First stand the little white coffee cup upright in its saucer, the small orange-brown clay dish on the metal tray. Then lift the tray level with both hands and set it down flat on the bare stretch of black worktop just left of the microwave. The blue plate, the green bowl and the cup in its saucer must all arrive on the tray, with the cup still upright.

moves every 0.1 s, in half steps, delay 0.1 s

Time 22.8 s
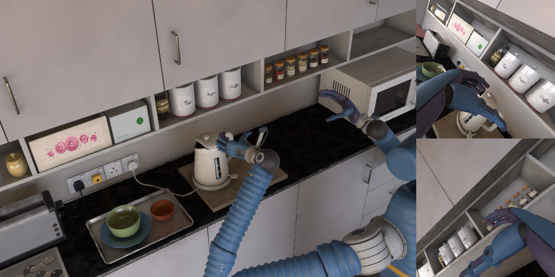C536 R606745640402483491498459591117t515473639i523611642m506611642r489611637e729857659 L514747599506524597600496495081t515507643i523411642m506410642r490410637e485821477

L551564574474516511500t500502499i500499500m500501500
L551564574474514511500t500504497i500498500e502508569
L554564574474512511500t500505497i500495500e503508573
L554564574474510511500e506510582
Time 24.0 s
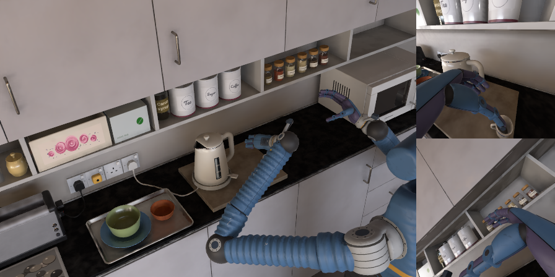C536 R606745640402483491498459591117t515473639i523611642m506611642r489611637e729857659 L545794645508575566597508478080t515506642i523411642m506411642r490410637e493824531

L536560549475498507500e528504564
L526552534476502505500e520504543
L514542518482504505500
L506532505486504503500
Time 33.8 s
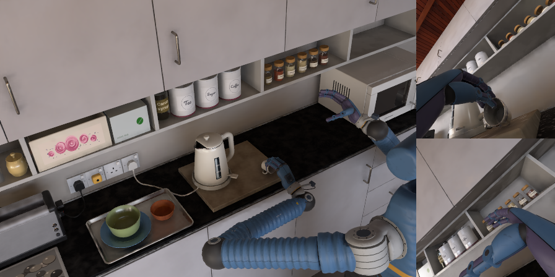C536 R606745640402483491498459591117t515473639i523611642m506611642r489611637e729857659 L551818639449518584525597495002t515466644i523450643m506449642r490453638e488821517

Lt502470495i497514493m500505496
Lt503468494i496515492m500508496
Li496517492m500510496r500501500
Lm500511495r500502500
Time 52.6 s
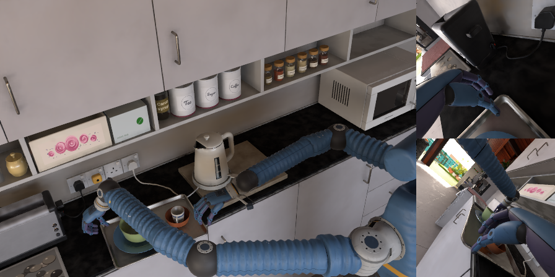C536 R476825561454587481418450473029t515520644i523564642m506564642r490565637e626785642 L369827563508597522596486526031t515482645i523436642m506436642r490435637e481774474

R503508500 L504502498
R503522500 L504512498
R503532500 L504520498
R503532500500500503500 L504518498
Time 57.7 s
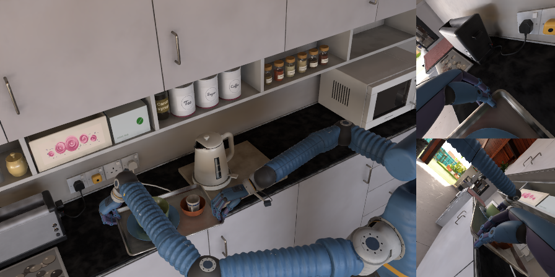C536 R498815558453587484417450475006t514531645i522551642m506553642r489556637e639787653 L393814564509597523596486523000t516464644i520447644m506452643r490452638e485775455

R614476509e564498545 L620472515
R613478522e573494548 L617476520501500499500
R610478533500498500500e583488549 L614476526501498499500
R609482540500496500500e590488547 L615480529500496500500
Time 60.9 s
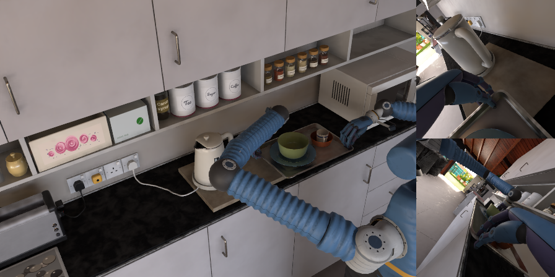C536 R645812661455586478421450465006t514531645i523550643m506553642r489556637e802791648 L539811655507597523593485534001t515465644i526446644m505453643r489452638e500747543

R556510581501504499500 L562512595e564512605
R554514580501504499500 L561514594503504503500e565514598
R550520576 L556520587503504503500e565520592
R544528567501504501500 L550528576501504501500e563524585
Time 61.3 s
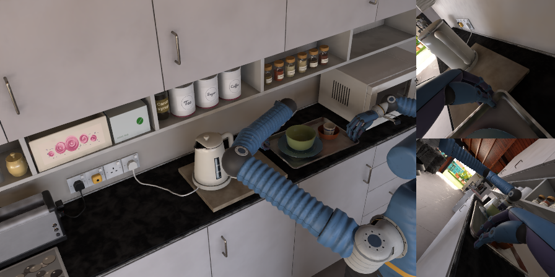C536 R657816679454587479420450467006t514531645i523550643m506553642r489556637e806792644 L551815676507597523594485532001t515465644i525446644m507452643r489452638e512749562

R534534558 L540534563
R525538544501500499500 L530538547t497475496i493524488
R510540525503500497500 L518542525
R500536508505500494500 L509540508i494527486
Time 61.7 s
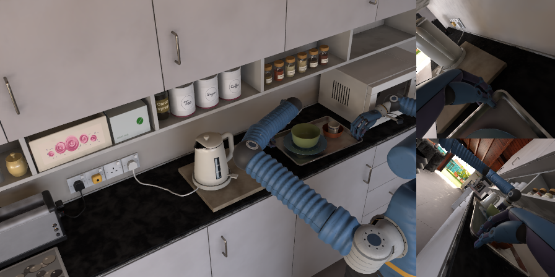C536 R665825691454586480420450468006t514531645i523550643m506553642r489556637e807794643 L559824689508597523594485531001t515465644i524446644m507452643r489452638e521755575

R496524499508500488500 L504530501
R493512496509500484500 L504520498e509514517
R493504496509500484500t504531495r500500501 L503510497t496475495i495524488m498512493r501506497e510506512
R493500496508500485500 L503502497
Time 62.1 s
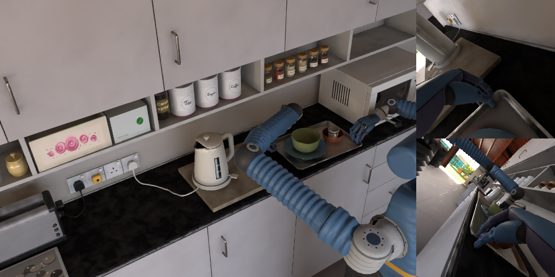C536 R666832693461591484416458466006t514532645i523551643m506553642r489556637e805794645 L560833691508597524594485531001t516465645i524446644m507452643r489453638e522759577

R494500497505500491500 L504498498
Ri497485492r500497499
R497500497501500499500r500495498 Li497525487m500511494
hold
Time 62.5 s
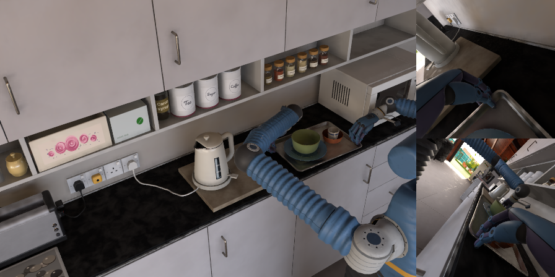C536 R666832693466593487414464465005t514533645i523551643m506553643r489555637e805793645 L560833691507597524594485531000t515465644i521447644m505452643r489452638e522759577

Rt504528495i497486493 Lt497476496i496521490
Rt502513499i498493497m500496498r500499500 Lt497488499i492513494m499504498r500502499
Rt500501500i500501500m500501500r500501500 Lt499499500i494500500m499499501r500499500
Rt500500501r500502500 Li498500500m500499500r500499500
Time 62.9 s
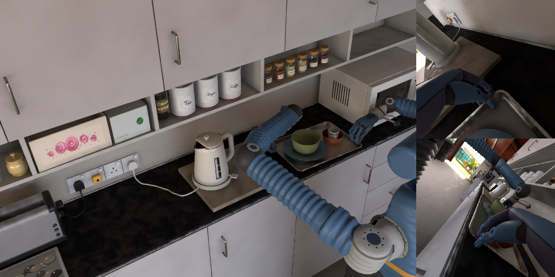C536 R666832693467593487414464465006t514532644i523551643m506553643r489554637e805793645 L560833691507597524594485531002t515466644i525446645m506452643r489452638e522759577

Rt500499500i500501500m500501500r500502500 Lt500501500i499500499m500499500
R496500499t500499500m500501500r500502500 Li499501499r500500499
Rt500498500i500501500m500502500r500502500 Lt499502500i499500499m500499499r500499499
Rt500494501i500506500m500505500r500505500 Lt499507501i499497499m500494500r500495499
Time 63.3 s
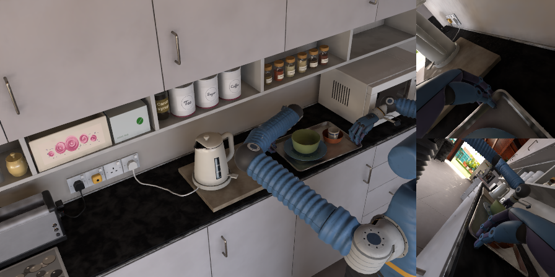C536 R666832693467593487413464465008t515531644i523553643m506555643r489556637e804793646 L560833691507597524594486530004t516466644i524443645m506451643r489450639e522759578

Rt499489500i500508499m500506499r500507501 Lt499513501i499495498m500490499r501494499
Rt500486500r500505501 Lt499517500i498494497m500486499r501488499
Rt500485499r500501500 Lt499515500m500487500r501489499
Rt500485499r500499500 Lt499511499i499499499m501490500r500495500
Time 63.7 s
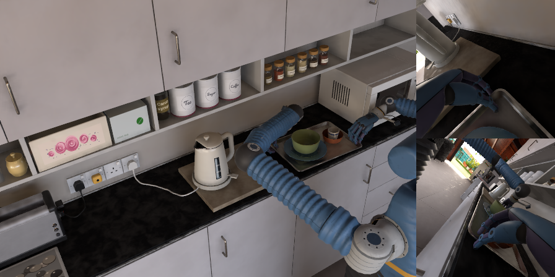C536 R665832693467593487413464465017t515529645i523560642m506561642r489562637e804793646 L561833691507597524594486530022t515477645i523438642m506442641r490442637e522759578

Rt500484498 Lt500502500i501502501
R500504497t500485498 Lt500495500m501496502r499502501
Rt499485498 Lt501492500m500498502r499502500
Rt500485498 Lm500499502
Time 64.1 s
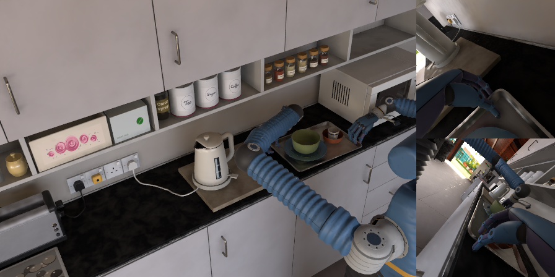C536 R665832693467593487413464465023t515523644i523561642m506561642r489561637e804793646 L561833691507597524594486530031t514483644i523438642m506434641r490438637e523759578

Lt500497500m500500502r500501500
Rt500485498 Lm500501502
Lm500502502
L499500499m500502502r500499500
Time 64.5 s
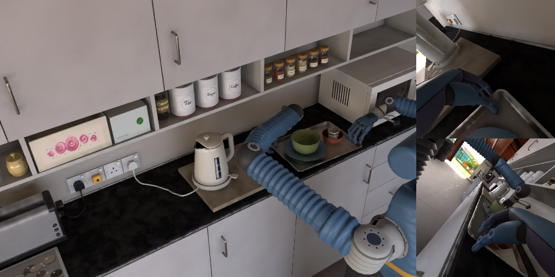C536 R665832693467593487413464465026t515521644i523561642m506561642r489561637e804793646 L561832691507597524594486530026t515478644i523439642m506436642r489439637e523759578

R503504500
R504504501t499487498 L497500497m500501502
R504504501 L496500496
R504502501 L496500496m499500502
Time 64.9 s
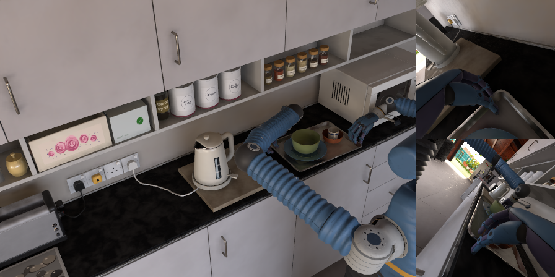C536 R666831693467593487413464465027t515519644i523561642m506561642r489561637e804793646 L560832691507597524594486530024t515478644i523439642m506440642r489438637e522759577

R504502501 L496500496
Lm499498501
R501502499t499491498 L498500496
R500490497 L498488496m500496501
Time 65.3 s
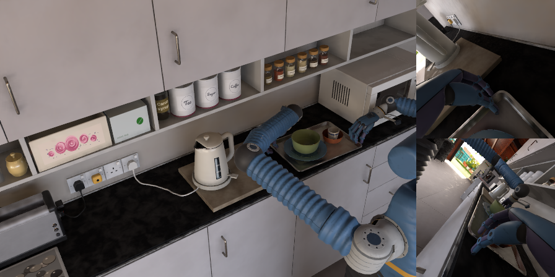C536 R666831694467593487413464465029t515518644i523561642m506561642r489561637e805793645 L560832690507597524594486530023t515478644i523439642m506441642r489438637e522759577

R500472497t499492498 L498468496
R503446494t499495499 L500442494
R507426487t500504500 L498422487m500501499e507462493
R517426472t500507500e512484490 L496416475
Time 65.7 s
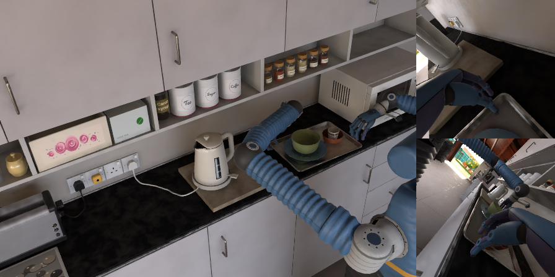C536 R667822693467593487413464465032t514514644i523561642m506561642r489561637e805792645 L560823690507597524594486530025t515478644i523439642m506438643r489438637e521754575

R532438456 L494420459
R539450449t500504500 L494428451
R540470447 L492444449
R534480457 L494456459
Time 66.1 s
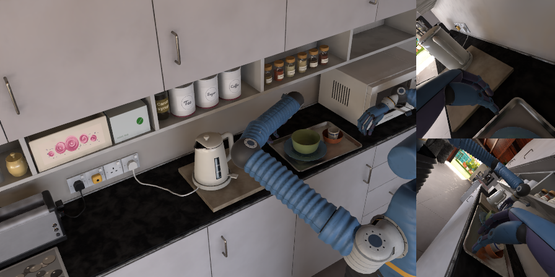C536 R674813685467593488413464465025t515522644i523561642m506561642r489561637e811789640 L559810682507597524594486530024t515478644i523439642m506439642r489438637e519747569

R525484466 L493468466
R516488477 L496478478
hold
R501496496 L500494494
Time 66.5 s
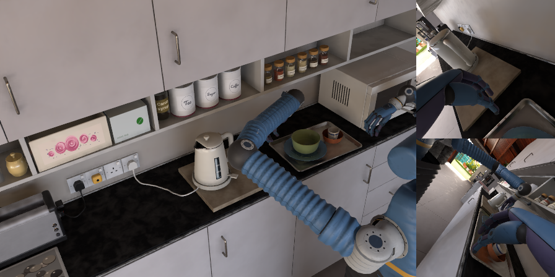C536 R678811679466593487413464465025t515522644i523561642m506561642r489561637e817788634 L558804676507597524594486530024t515478644i523439642m506439642r489438637e515744564

L500498497
hold
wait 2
R498496496 L497498494
R494496495 L495498493
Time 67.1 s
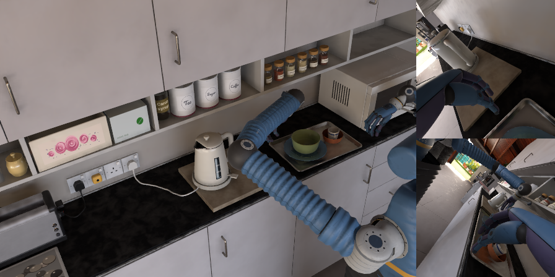C536 R679811679467593487414464465025t515522644i523561642m506561642r489561637e817788633 L558804676507597524594486530024t515478644i523439642m506439642r489438637e515744564

hold
hold
hold
hold
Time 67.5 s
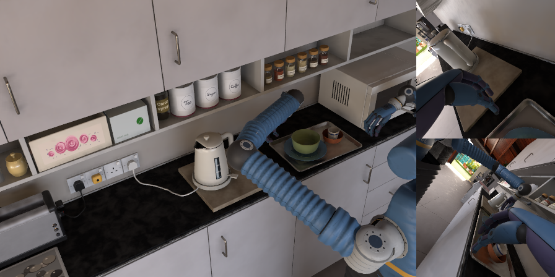C536 R678811679467593487414464465025t515522644i523561642m506561642r489561637e816788634 L557804676507597524594486530024t515478644i523439642m506439642r489438637e515744563

hold
R500496497
hold
hold
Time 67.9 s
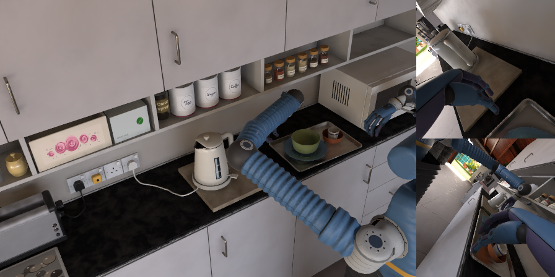C536 R678811679467593487414464465025t515522644i523561642m506561642r489561637e817788634 L557804676507597524594486530024t515478644i523439642m506439642r489438637e515744563

hold
hold
hold
hold
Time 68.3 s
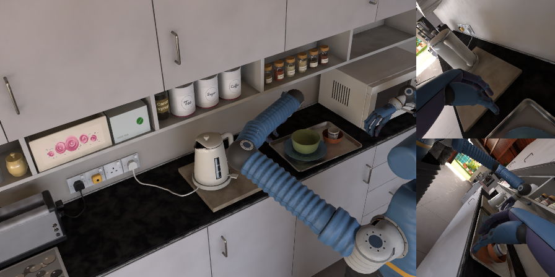C536 R678811679467593487414464465025t515522644i523561642m506561642r489561637e817788634 L557804676507597524594486530024t515478644i523439642m506439642r489438637e515744563

done
